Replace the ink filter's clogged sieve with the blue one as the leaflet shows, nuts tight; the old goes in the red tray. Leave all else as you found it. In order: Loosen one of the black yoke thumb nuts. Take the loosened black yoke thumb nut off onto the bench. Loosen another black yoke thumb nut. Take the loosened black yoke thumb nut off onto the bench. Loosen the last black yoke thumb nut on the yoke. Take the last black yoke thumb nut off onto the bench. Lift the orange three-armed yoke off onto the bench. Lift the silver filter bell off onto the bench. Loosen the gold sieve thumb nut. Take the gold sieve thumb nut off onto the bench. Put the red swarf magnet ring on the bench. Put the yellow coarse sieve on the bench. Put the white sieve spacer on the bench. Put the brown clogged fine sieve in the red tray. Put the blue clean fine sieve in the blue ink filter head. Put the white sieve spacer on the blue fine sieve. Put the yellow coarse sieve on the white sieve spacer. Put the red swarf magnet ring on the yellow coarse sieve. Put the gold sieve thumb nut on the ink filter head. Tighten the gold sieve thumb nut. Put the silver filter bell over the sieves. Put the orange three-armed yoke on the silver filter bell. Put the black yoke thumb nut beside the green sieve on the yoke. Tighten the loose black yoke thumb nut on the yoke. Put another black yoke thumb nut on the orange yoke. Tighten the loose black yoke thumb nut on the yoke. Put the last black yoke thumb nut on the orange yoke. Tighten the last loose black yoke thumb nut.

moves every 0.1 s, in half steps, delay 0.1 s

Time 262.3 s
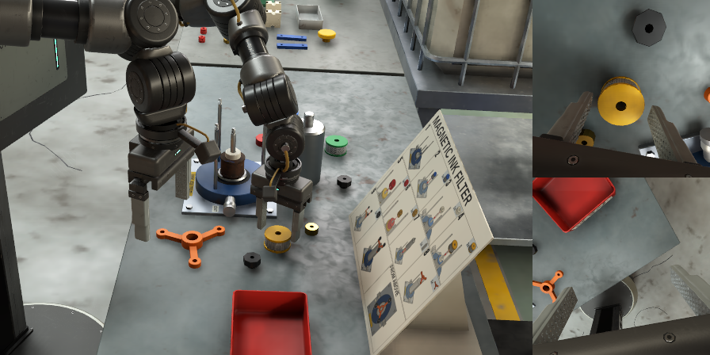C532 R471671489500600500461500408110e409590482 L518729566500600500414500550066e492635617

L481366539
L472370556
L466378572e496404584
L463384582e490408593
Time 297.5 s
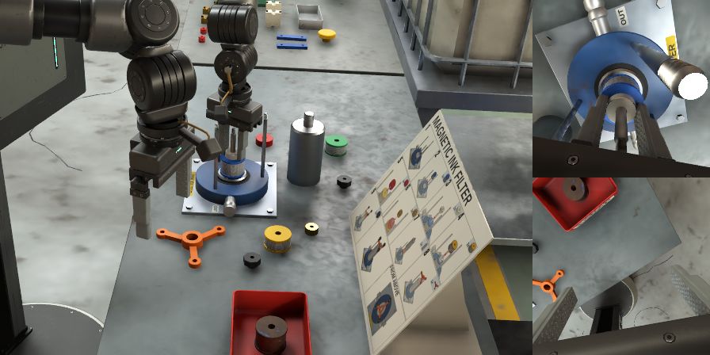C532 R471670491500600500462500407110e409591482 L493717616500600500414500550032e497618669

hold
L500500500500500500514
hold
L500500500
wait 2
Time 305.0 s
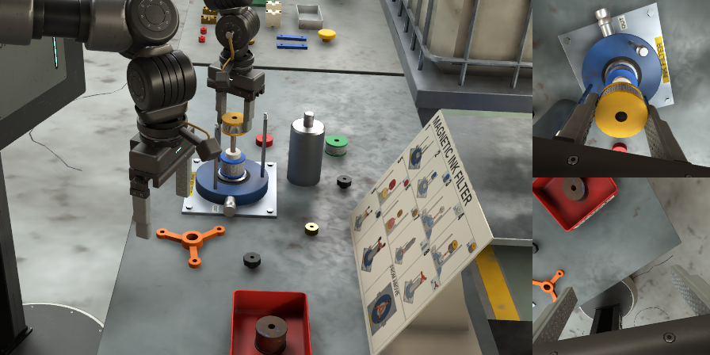C532 R471670491500600500462500407110e409591482 L493700616500600500414500550053e491604672

L500566500
L500552500
L500528500
hold
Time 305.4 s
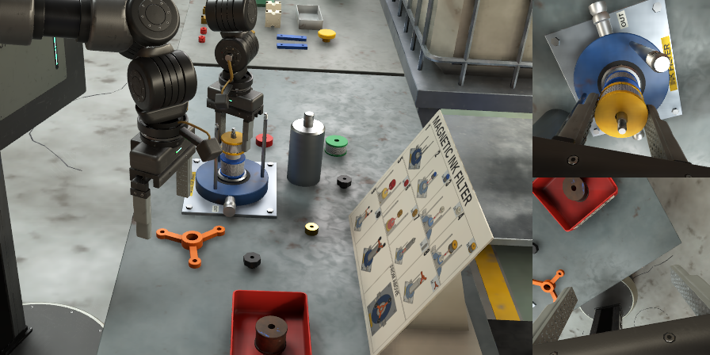C532 R471670491500600500462500407110e409591482 L493712616500600500414500550053e495612670

hold
L500502500500500500513
hold
hold
hold
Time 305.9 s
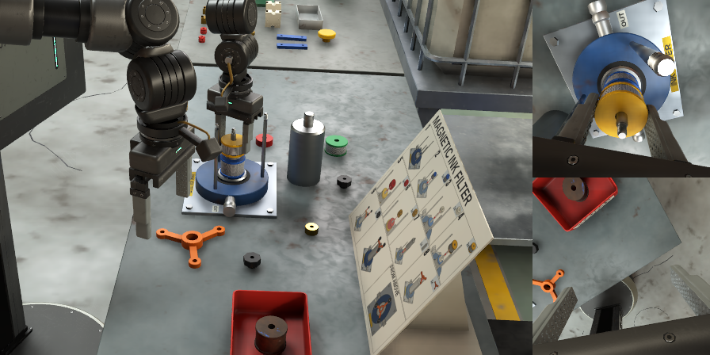C532 R471670491500600500462500407110e409591482 L493712616500600500414500550058e495614670

L500494500
L498474499
L498448499
L500414500
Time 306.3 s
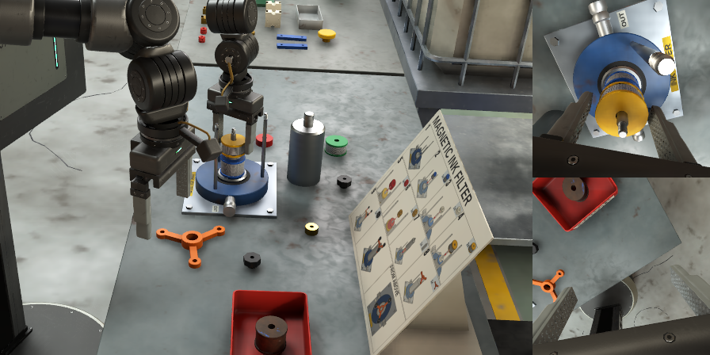C532 R471671491500600500462500408110e409591482 L493711616500600500414500551066e495613670

L500386500e462426519
L500372503e453418523
L502378510500500500488e452426524
L512412535
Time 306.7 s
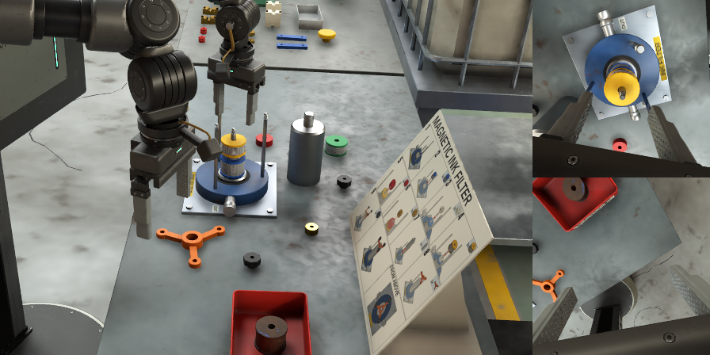C532 R471671491500600500462500407110e409591482 L493691616500600500414500551066e488600674

L522452562
L534500594
L538536611
L539564614e496552590
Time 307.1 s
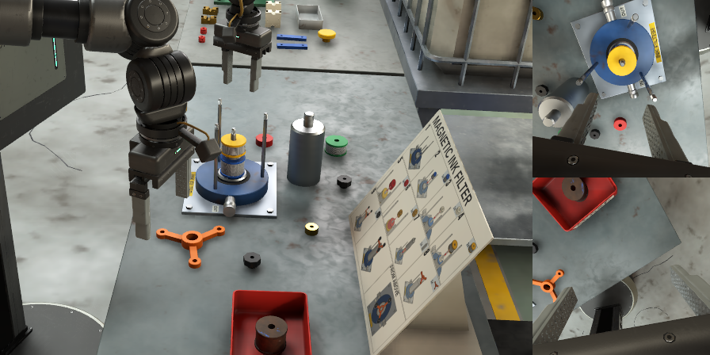C532 R471671490500600500462500408110e409591482 L497680626500600500414500551054e483596685

L536578611e496558584
L535586603
L533592596
L531602591
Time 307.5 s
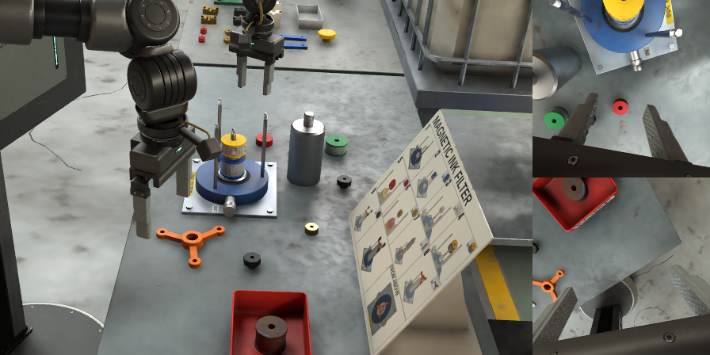C532 R471670491500600500462500407110e409591482 L504693647499600499414500551054e482607702

L528608583
L523614571
L519614557e504586532
L512598535e507580519
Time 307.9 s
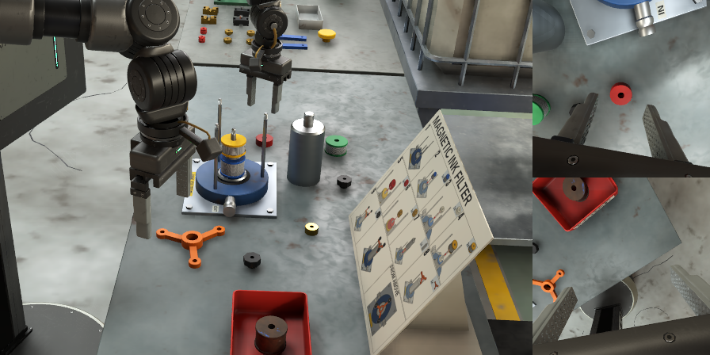C532 R471670491500600500462500407110e409591482 L509714663499600499414500551054e482621712

L507574519
L503540505
L500516500
hold
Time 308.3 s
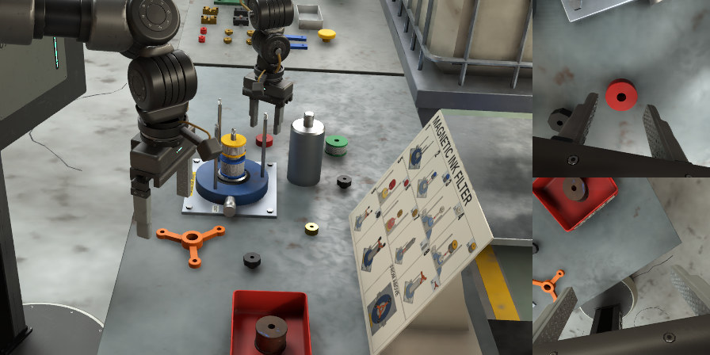C532 R471670491500600500462500408110e409591482 L511729669499600500414500550054e483633715

hold
hold
L500516500e503516500
L500534500e504532501
